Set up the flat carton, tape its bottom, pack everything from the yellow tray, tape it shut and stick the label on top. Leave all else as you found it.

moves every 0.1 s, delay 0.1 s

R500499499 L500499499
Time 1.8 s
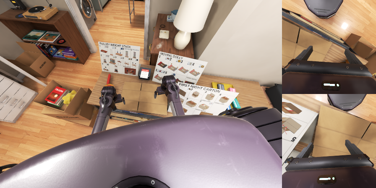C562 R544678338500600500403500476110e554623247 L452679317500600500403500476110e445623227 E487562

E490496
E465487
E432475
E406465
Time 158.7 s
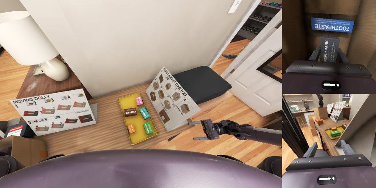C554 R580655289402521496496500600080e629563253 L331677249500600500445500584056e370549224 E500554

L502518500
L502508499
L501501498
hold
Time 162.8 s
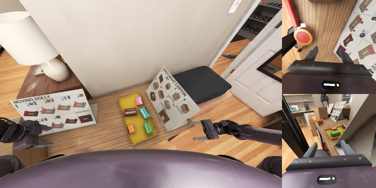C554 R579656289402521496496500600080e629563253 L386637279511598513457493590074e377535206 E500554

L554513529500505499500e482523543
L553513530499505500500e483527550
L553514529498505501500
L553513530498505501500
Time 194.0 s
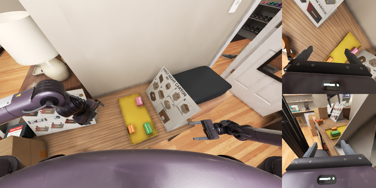C554 R579656289402521496496500600080e629563252 L440633310501595531557474578110e375561260 E500554

L556514531505515501500e533506561
L554514532505515503500e540502558
L553515532505514505500e546505554
L552517532504514507500e553500551
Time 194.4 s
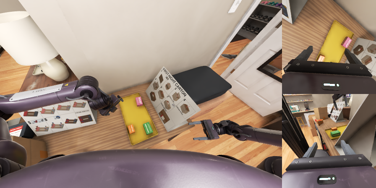C554 R579656289402521496496500600080e629563252 L464639324505593536574472561110e392564286 E500554

L550520532503515509500e559502544
L547522533503515512500e563507536
L543526533501516514500e568509528
L539532533499516516500e571509521
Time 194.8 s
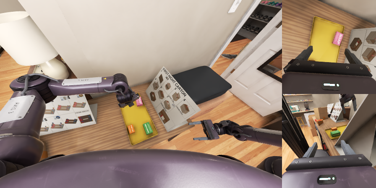C555 R579656289402521496496500600080e628563252 L486649339499592540589483542110e419566303 E500554

L528534529499513514500
L514533523500509508500
L503525514500505503500
L498512505
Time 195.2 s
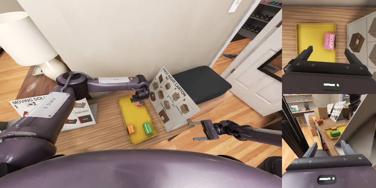C555 R579656288402521496496500600080e628562252 L496663351489591539597500525110e437570306 E500554

hold
hold
hold
hold
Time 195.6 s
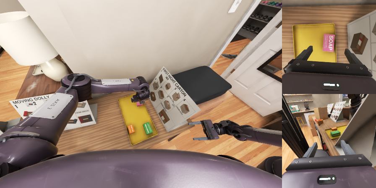C555 R579656289402521496496500600080e628562252 L497665352490591539597500525110e438571306 E500554

hold
L497500499
hold
L498499499
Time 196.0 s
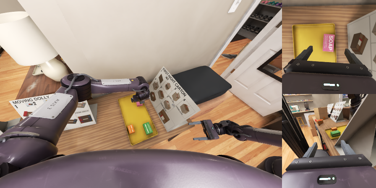C555 R579656289402521496496500600080e628562252 L496665352490591539597500525110e437571306 E500554

hold
hold
L498502501501500499497
L497504502501500498500
L496505501501500498500
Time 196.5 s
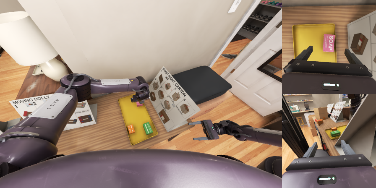C555 R579656289402521496496500600080e628562252 L496666353491591540597499525110e436571306 E500554

L497505501501500498500
L498505502500500497497
L497507503500500497500
L496518508501500497497
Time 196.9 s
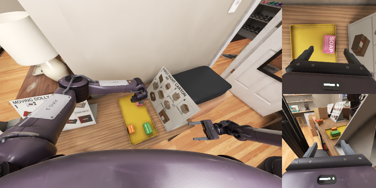C555 R579656289402521496496500600080e628562252 L495668354494591540597495525104e434572305 E500554

L497529512502500496500
L498527512501500497497
L499520509
L500510504501500500497
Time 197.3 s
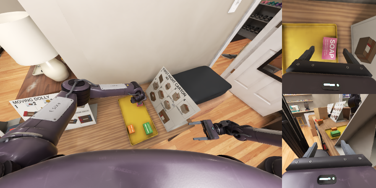C555 R579656289402521496496500600080e628562252 L494679359497591541596491525098e436578303 E500554

hold
L499498499500500500497
hold
L499499500500500499497
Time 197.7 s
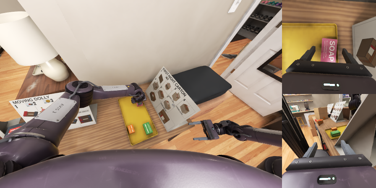C555 R579656289402521496496500600080e628562252 L494681360497591542596492525092e437578303 E500554

L499500499
L499500499500500500497
L499499499
L499499498500500500497
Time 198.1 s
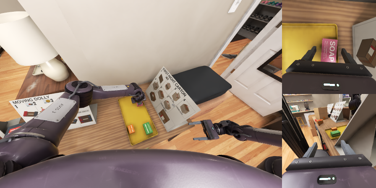C555 R579656289402521496496500600080e628562252 L494681360498591542596491525086e437578303 E500554

hold
L499499499500500500497
hold
L499499499500500500497
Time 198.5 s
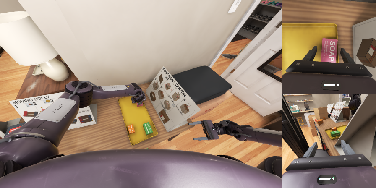C555 R579656289402521496496500600080e628562252 L494681360497591541596491525080e437578303 E500554

hold
L499499499500500500497
hold
L499499499501500500497
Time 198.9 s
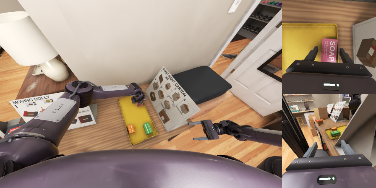C555 R579656289402521496496500600080e628562252 L494681360497591541596492525074e437578303 E500554

hold
L499499499500500500497
hold
L500499499500500500497
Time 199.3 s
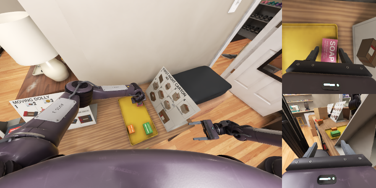C555 R579656289402521496496500600080e628562252 L494681360497591542596492525068e437578303 E500554

hold
L499499499500500499497
hold
L499499499500500500497
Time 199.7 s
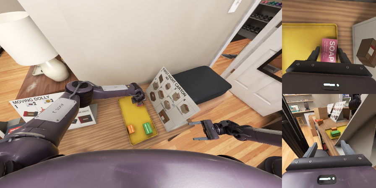C555 R579656289402521496496500600080e628562252 L494681360498591542596491525062e436578303 E500554

hold
L499499499500500500497
hold
L499499499500500500497
